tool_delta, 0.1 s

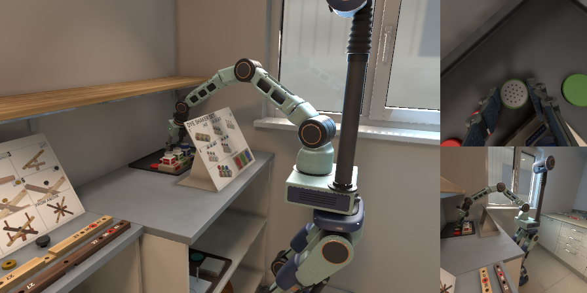R -237 491 1587, -27 89 35, 79 0 61, 44. Base. Camera 534, 0 28 96, 100 -1 0

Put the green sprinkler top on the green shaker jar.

R502498456498510504491 B500500500
